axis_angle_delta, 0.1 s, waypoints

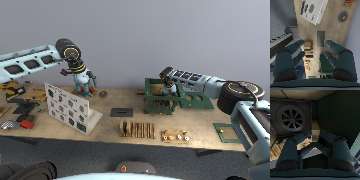R 560 -226 210, -3 -33 -94, 1 -94 33, 13, tips 19 -13 130, 19 16 131, -19 5 128, -19 -4 127. L 454 270 386, 0 0 -100, 100 0 0, 55, tips 18 36 131, 19 -35 131, -19 -36 131, -19 36 131. Base. Camera 131 6 786, 64 4 -77, 6 -100 0

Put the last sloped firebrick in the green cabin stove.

right position: 0.1 0.1 -0.1; rotation: 0.25 0.84 -0.48 0.6; gripper: 0.0; thumb: 0.0 0.8 -0.3; index: 0.0 -1.6 -0.6; middle: 0.0 -0.5 -0.6; ring: 0.0 0.5 -0.6
left position: 0.0 0.0 0.0; rotation: -0.26 -0.19 -0.95 0.6; gripper: 5.5; thumb: 0.0 0.0 0.0; index: 0.0 0.0 0.0; middle: 0.0 0.0 0.0; ring: 0.0 0.0 0.0
base: -0.1 0.1 0.0
